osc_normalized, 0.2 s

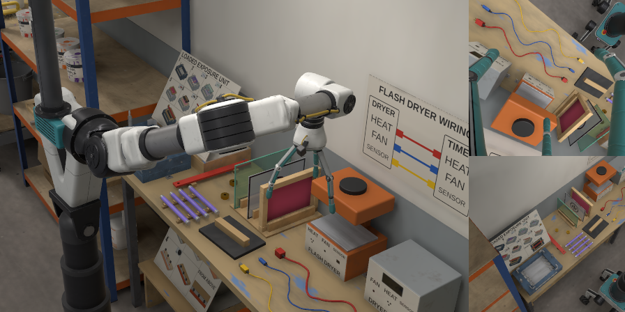R 444 -452 352, 0 1 -100, 0 100 1, 175, tips 0 -96 200, 83 48 200, -83 48 200. Base. Camera -647 -1495 1331, 55 67 -50, 78 -63 1

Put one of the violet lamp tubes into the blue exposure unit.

[0.004, 0.011, 0.001, 0.000, 0.000, 0.000, -1.00, 0.000, 0.000, 0.000, 0.000, 0.000, 0.000, 0.000, 0.000, 0.000, 0.022, 0.244, 0.119]
